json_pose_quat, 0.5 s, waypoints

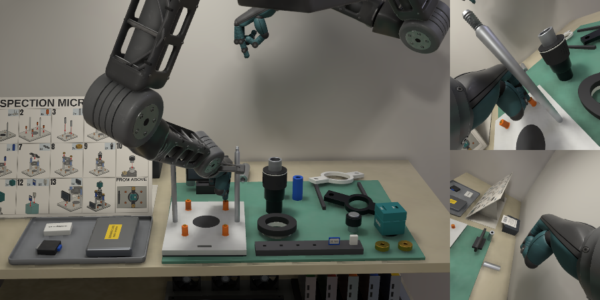R 380 -309 350, 0 0 -100, 91 42 0, 0, tips 23 47 81, 17 52 126, 6 43 77, -10 40 69. L 263 -60 61, 11 -22 -97, -45 86 -25, 0, tips 21 -44 80, 17 -48 124, 6 -43 75, -10 -40 66. Base. Camera -635 1030 701, 59 -72 -35, -77 -63 -1
{"right": {"position": [0.380, -0.309, 0.350], "rotation": [0.002, -0.537, -0.843, -0.002], "gripper": 0.000, "thumb": [0.023, 0.047, 0.081], "index": [0.017, 0.052, 0.126], "middle": [0.006, 0.043, 0.077], "ring": [-0.010, 0.040, 0.069]}, "left": {"position": [0.263, -0.060, 0.061], "rotation": [0.028, -0.237, 0.963, -0.122], "gripper": 0.000, "thumb": [0.021, -0.044, 0.080], "index": [0.017, -0.048, 0.124], "middle": [0.006, -0.043, 0.075], "ring": [-0.010, -0.040, 0.066]}, "base": [0.000, 0.000, 0.000]}

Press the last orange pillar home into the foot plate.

{"right": {"position": [0.370, -0.247, 0.294], "rotation": [-0.002, -0.470, -0.882, -0.028], "thumb": [0.022, 0.045, 0.081], "index": [0.017, 0.048, 0.125], "middle": [0.006, 0.043, 0.075], "ring": [-0.010, 0.041, 0.066]}, "left": {"position": [0.292, -0.044, 0.127], "rotation": [0.025, -0.292, 0.951, -0.098], "index": [0.017, -0.048, 0.125]}}
